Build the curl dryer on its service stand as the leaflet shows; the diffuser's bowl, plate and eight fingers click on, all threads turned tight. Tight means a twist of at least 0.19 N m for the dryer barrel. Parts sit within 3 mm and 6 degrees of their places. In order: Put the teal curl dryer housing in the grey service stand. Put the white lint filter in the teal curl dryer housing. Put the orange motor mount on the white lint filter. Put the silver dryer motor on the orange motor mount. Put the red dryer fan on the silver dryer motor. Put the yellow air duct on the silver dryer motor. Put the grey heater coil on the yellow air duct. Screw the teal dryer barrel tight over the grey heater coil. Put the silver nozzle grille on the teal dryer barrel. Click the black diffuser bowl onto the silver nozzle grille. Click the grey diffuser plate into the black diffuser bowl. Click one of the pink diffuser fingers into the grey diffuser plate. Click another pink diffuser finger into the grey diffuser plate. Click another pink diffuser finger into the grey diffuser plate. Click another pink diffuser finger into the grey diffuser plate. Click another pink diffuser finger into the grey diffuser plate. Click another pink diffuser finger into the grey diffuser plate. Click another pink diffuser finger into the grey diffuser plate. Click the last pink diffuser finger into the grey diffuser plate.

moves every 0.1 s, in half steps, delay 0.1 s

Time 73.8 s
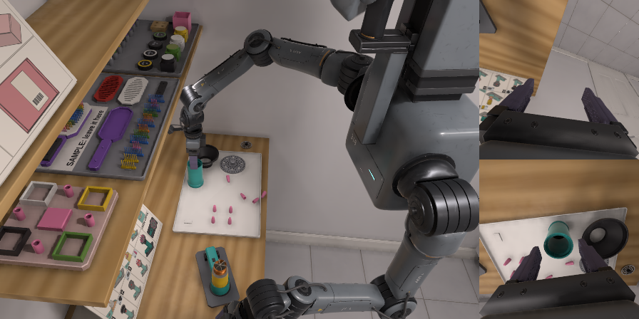C542 R464764535500600500498500600072e521650551 L493746349453588488513494401094e602728375

R501534498
R501530498
R500522500
hold
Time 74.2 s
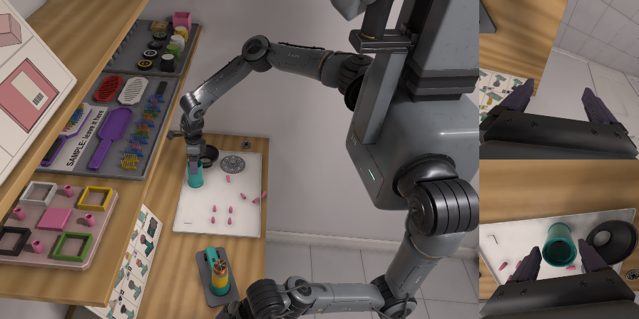C542 R464771534501600500497500600072e520654548 L493746349454588488513494401094e602728375

hold
hold
R500500500502500501460
R500502500502500501460
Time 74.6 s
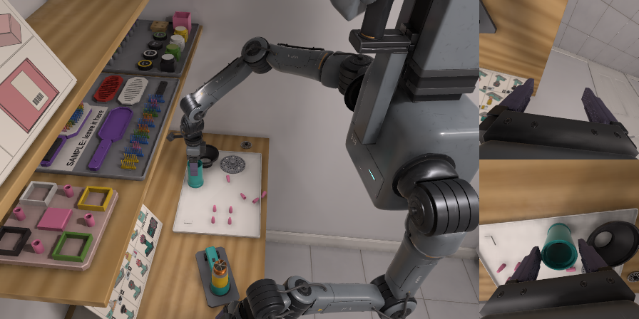C542 R464772535500600500498500600072e520655548 L493746349453588488513494401094e602728375

R500500500500500500460
R500500500
R500500500500500500460
R500500500500500500490
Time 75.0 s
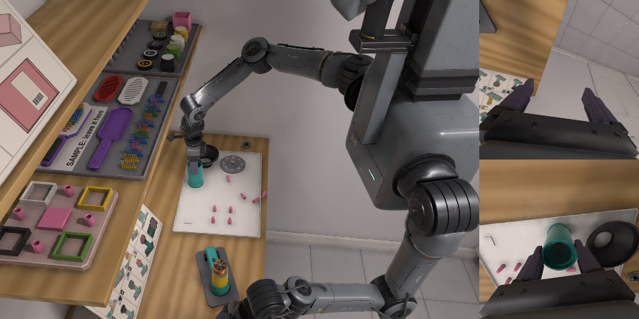C542 R464772534500600500497500600059e520655548 L493746349453588488513494401094e602728375

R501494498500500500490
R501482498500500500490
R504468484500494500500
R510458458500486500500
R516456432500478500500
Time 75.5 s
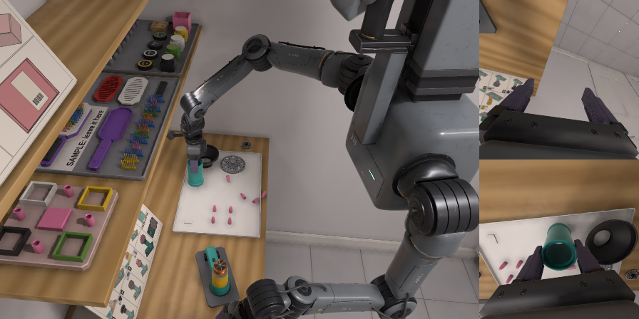C542 R464768533500600500496500600059e520652549 L493746349453588489513494401094e602728375

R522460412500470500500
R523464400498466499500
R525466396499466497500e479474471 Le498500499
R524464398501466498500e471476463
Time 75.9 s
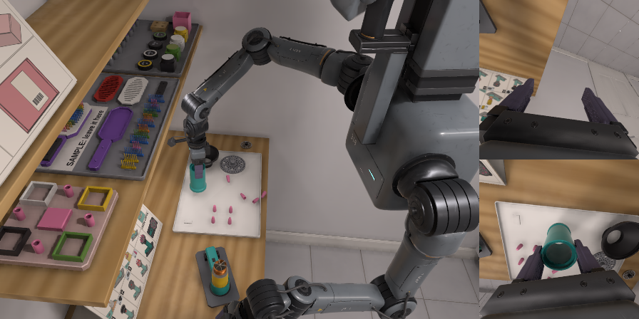C542 R469759515499600500475500597059e519647548 L493746349454588488513494401094e602728375

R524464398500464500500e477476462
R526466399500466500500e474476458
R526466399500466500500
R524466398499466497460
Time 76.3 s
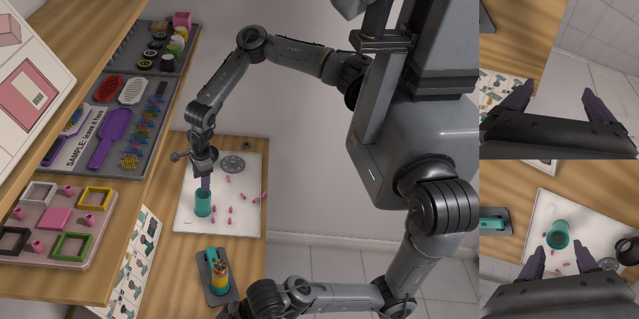C542 R475752492499600501450499587049e514641539 L493746349454588488513494401094e602728375

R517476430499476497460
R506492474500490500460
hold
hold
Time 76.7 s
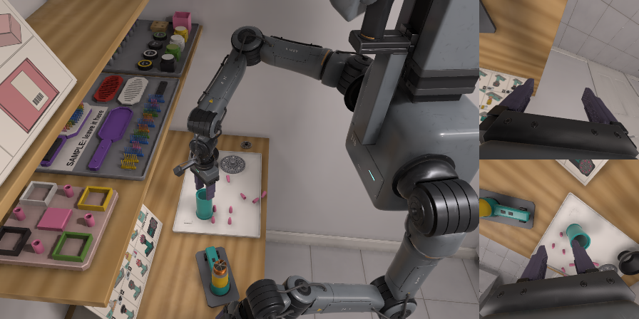C542 R478747477500600500435500576049e510639531 L493746349454588488513494401094e602728375

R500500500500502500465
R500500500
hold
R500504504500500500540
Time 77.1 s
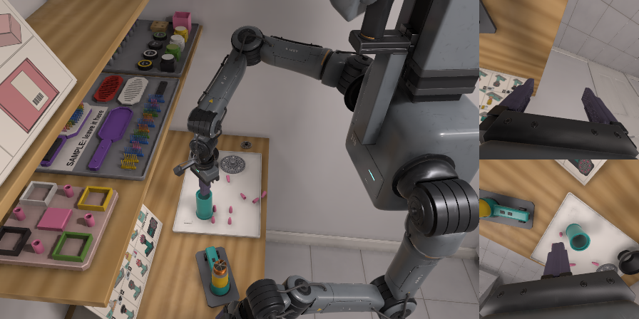C542 R478747477500600501436500577000e510639532 L493746349454588488513494401094e602728375

R498512513500500500540
R496526527500500500540
R495544542500500500540
R495556554500500500540
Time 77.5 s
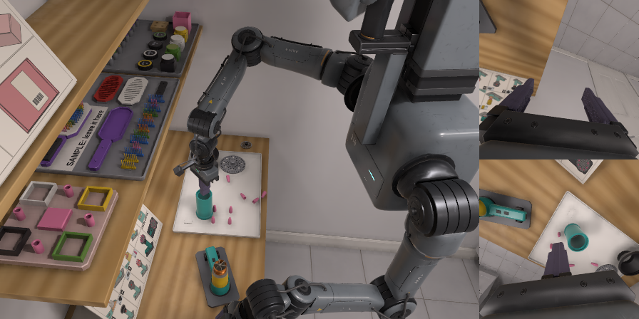C542 R478750480500600501436500577000e510640533 L493746349453588488513494401094e602728375

R494556557498498499540
R494546548500498500540e516532526
R496532531499500502533e511530519
R498518517e507518513
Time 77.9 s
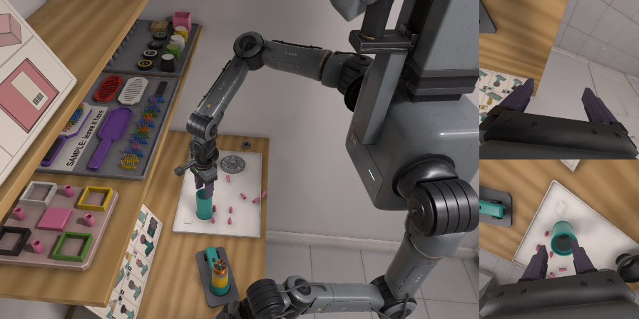C542 R476761492500600500435500576054e513647538 L493746349453588489513494401094e602728375

R499506506500500500500
hold
hold
hold
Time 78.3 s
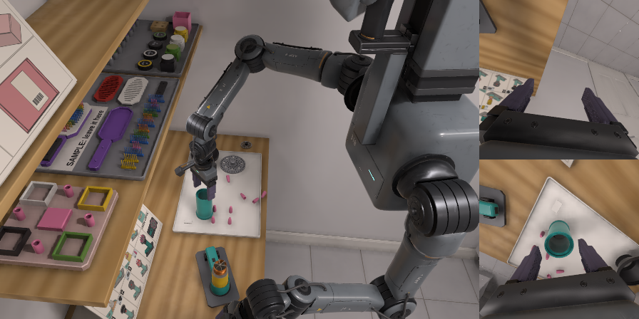C542 R476763494500600500435500576072e514649539 L493746349453588488513494401094e602728375

hold
R500508500
R498520499
R498530499
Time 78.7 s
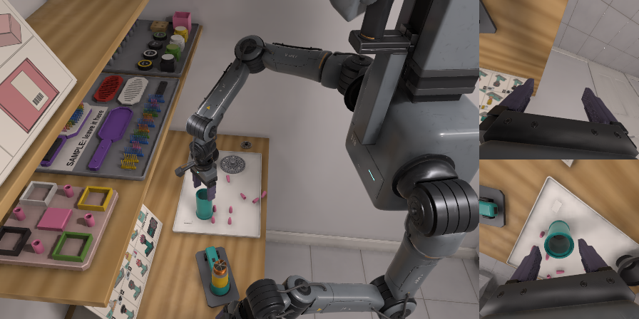C542 R476765494500600500435500576072e514650539 L493746349453588488513494401094e602728375

R498532499
R502530501
R500522500
R500512500
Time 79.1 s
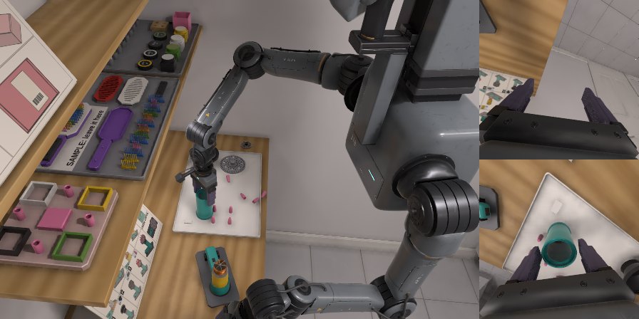C542 R476772494500600500435500576072e513654537 L493746349454588488513494401094e602728375

hold
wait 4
R499498502
hold
hold
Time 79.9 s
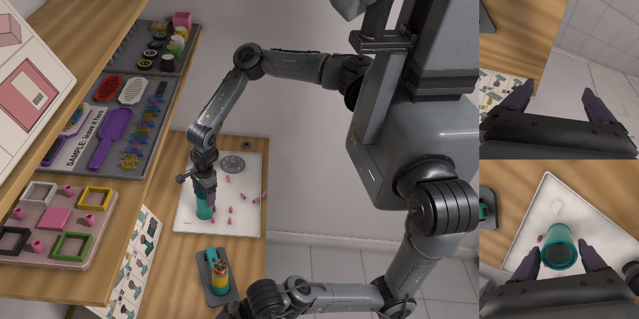C542 R476772494500600500435500576072e513655537 L493746349454588488513494401094e602728375

hold
R500500500500500500460
R500500500500500500460
R500500500500500500460
hold
R500500500500500500460
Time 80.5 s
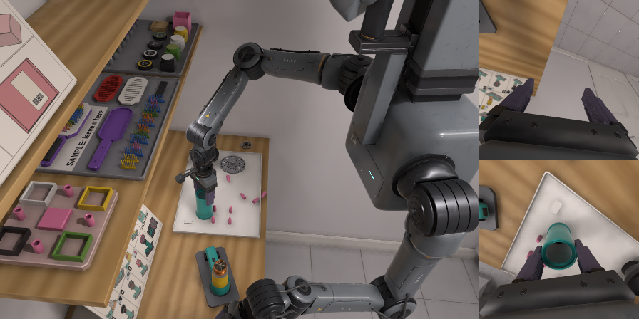C542 R476772494500600500435500576059e513655537 L493746349453588488513494401094e602728375

R500500500500500500490
R500494500500500500490
R500482500500500500490
R501462494
R504440482500496500500
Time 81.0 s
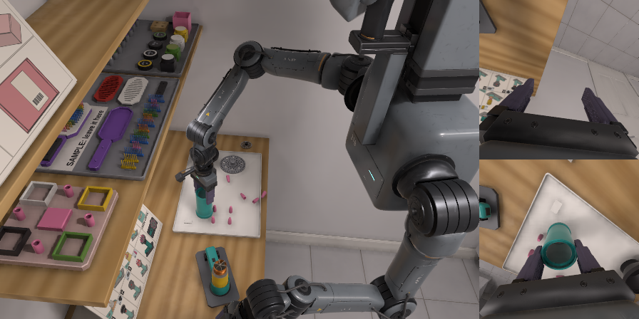C542 R476769494500600500435500576059e513654537 L493746349454588488513494401094e602728375

R509430460500488500500
R513430435500480500500
R517434417500474500500
R520438411501472498500e476462450
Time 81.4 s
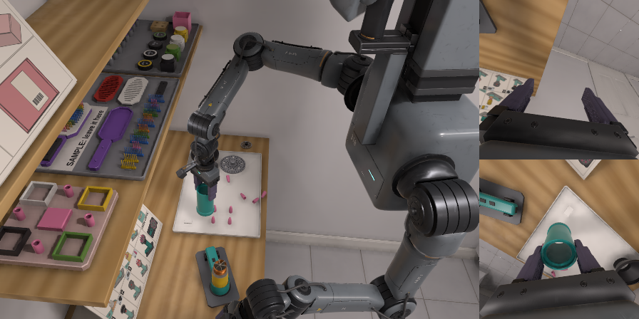C542 R478754483499600500427500568059e512646537 L493746349453588488513494401094e602728375

R521442410501472498500e476462445
R521442410500472500500e479464443
R521442410500472500500
R520442407500472500500
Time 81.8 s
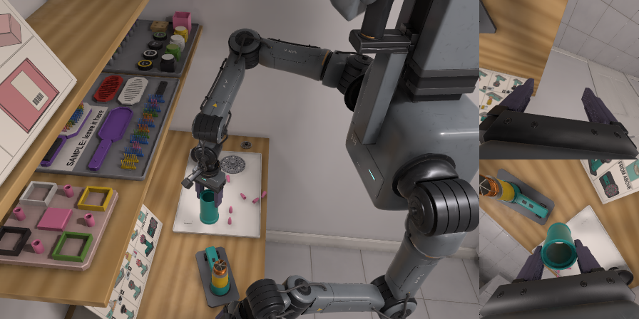C542 R483741463500600500414500551059e507638525 L493746349454588488513494401094e602728375

R521450405500472500500
R522460402498472499500
R522474399498474499500
R523492395500476500500
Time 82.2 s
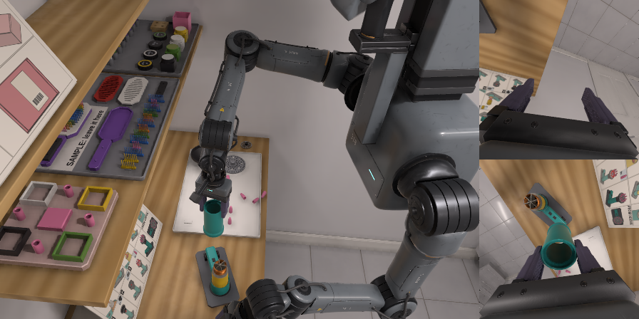C542 R488731442500600500405500531059e504632510 L493746349454588488513494401094e602727375

R522510399500480500500
R520522411500484500500
R515522434500488500500
R510516458500494500500
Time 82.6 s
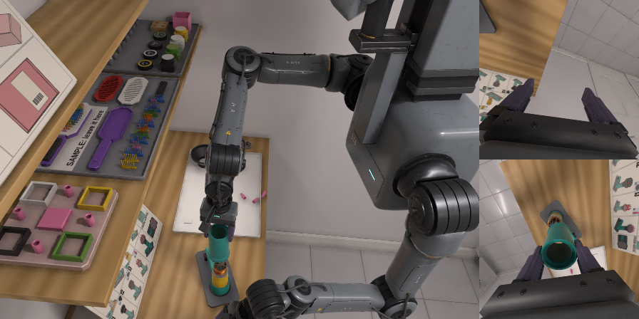C542 R492733421500600500402500517059e504634489 L493746349454588488513494401094e602727375

R504510479
R499504493497498501500
hold
R500498500500500500500
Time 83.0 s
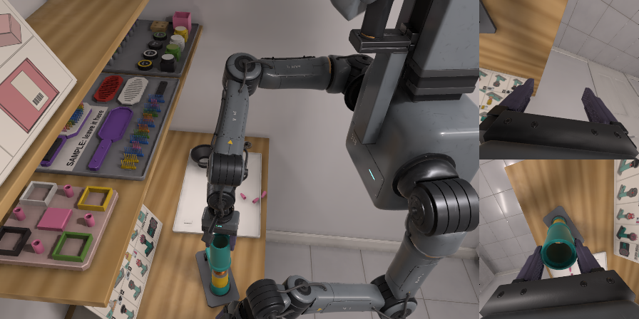C542 R493735417500600499401500515059e504636483 L493746349454588488513494401094e602727375

hold
R500500500
hold
hold
hold
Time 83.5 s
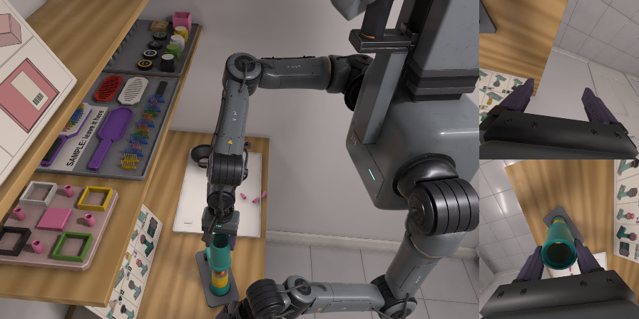C542 R493735417500600500401500515059e504636483 L493746349453588488513494401094e602727375

R500510500
R500522500
R500534500
R500542500
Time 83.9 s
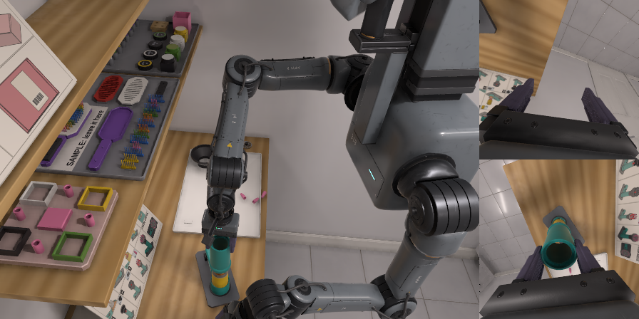C542 R493739417500600500401500515059e504638483 L493746349454588488513494401094e602727375

R500546500
R500546500
R500544500
R500544500
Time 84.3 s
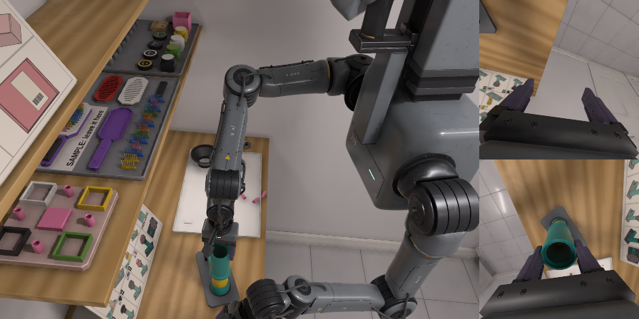C542 R493749417500600500401500515059e505644481 L493746349454588488513494401094e602727375

R500544500
R500542500
R502536501
R500526500
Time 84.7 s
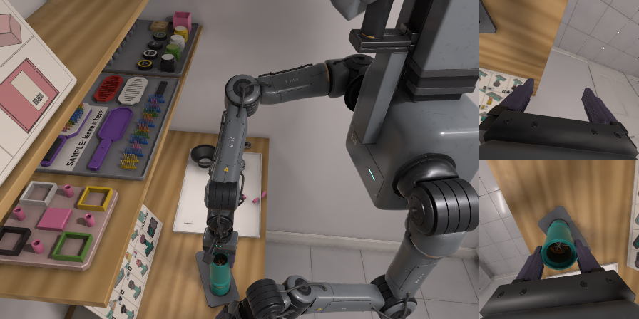C542 R493759417500600500401500515059e505650479 L493746349454588488513494401094e602727375

R501514498
hold
hold
R499502502500514500500
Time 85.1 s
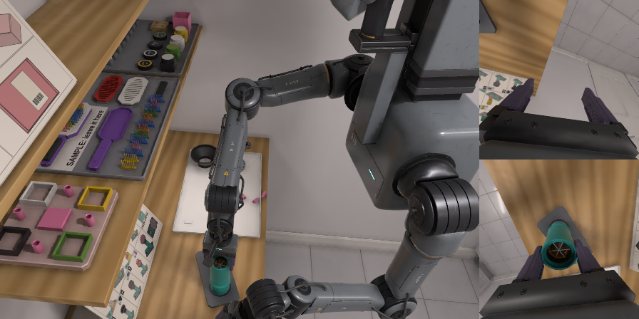C542 R493761417500600499401500515059e506653478 L493746349453588488513494401094e602727375

R499502502500532500500e499504502
R500502500500556500500
R500502500500578500500
R498502499501590498500
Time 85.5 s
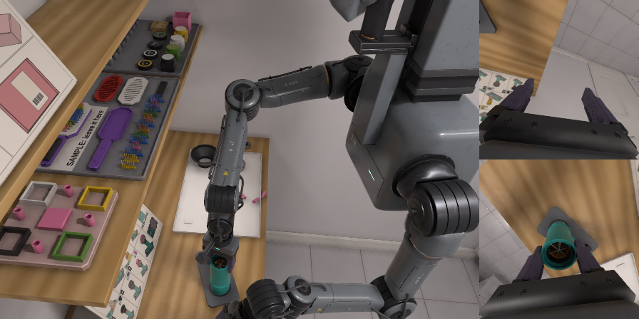C542 R493761417500600499411500545059e506654479 L493746349454588489513494401094e602728375

R498502499501592498500
R499502502500594500500
R499502502500594500500
R499502502500594500500
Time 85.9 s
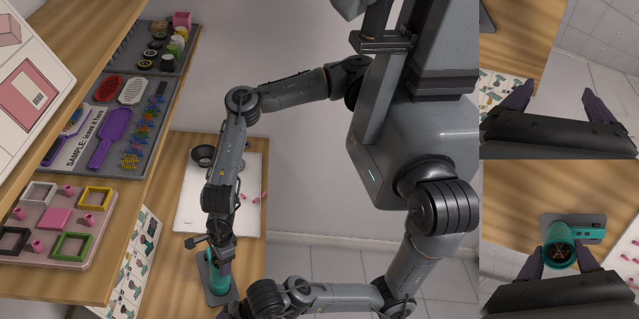C542 R493761416500600500462500592059e506660482 L493746349454588488513494401094e602728375

R499502502500594500500
R499502502500594500500
R496502503500594500500e503510504
R496502503500592500500e500500500
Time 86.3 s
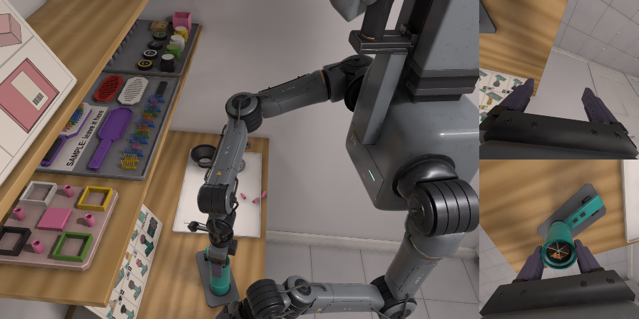C542 R493761416500600500532500595059e508666483 L493746349454588488513494401094e602728375

R498502504500592500500e498494499
R498502504500594500500
R498502504500594500500e500500500
R498502504500592500500
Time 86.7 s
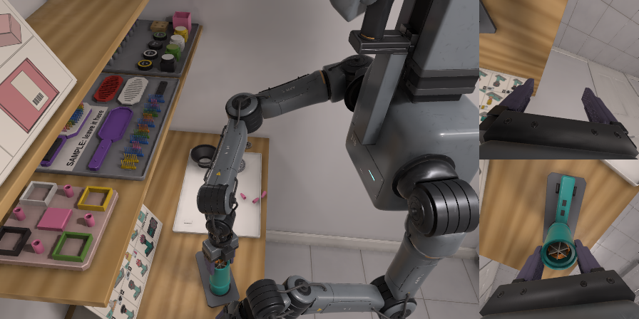C542 R493761416500600500586500551059e508667483 L493746349454588488513494401094e602728375

R497502505500592500500e499498502
R499502506500594500500e498498504
R499502506500594500500e498498504
R499504506500592500500e500504504
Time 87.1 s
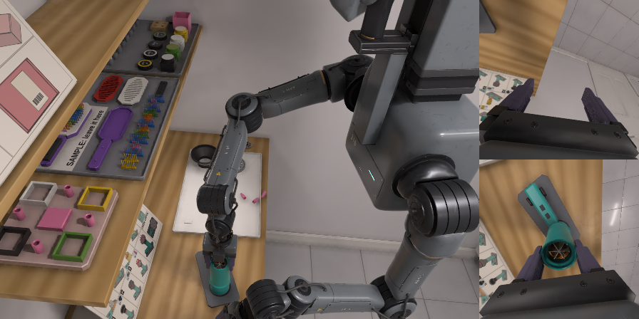C542 R493761416500600500598500482059e508666483 L493746349454588488513494401094e602728375

R500504504500592500500e499498502
R500504504500594500500e499498502
R500502504500594500500e499498502
R500502504500590500500
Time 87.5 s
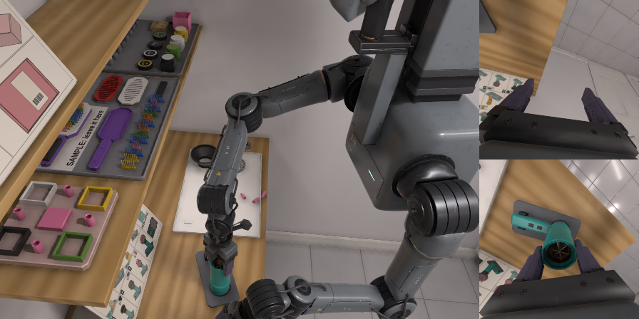C542 R493761416500600500563500422059e508666483 L493746349453588488513494401094e602728375

R500502504500584500500
R500502504500566500500
R500502504500542500500
R500502504500520500500e500502500
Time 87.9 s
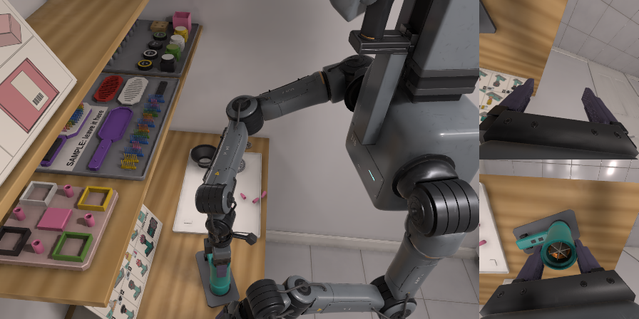C542 R493762416500600500511500401059e508669484 L493746349454588488513494401094e602728375

hold
hold
hold
R500504504500500500513
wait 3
